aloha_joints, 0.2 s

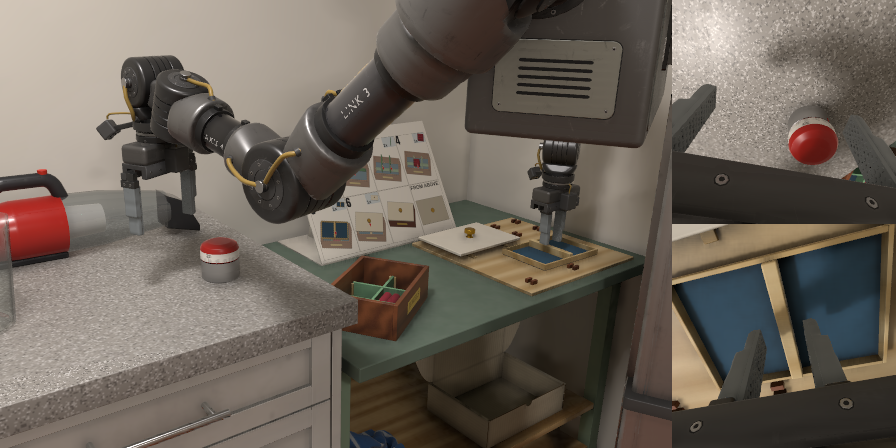R joints 43 86 -118 89 -14 -2 -59, 155 -655 830, 0 0 -100, -48 -88 0, 34. L joints 42 -12 -10 70 -5 -113 20, 626 97 1019, 0 0 -100, 0 -100 0, 110. Torso joints 905. Base. Camera -72 866 1339, 43 -84 -31, -89 -46 1
[0.732, -0.204, -0.170, 1.215, -0.093, -1.970, 0.348, 1.00, 0.744, 1.503, -2.064, 1.552, -0.247, -0.030, -1.033, 0.30, 0.905, 0.000, 0.000, 0.000]

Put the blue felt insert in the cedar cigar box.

[0.732, -0.204, -0.170, 1.213, -0.092, -1.969, 0.348, 1.00, 0.718, 1.468, -2.073, 1.514, -0.214, -0.019, -1.019, 0.30, 0.905, 0.000, 0.000, 0.000]
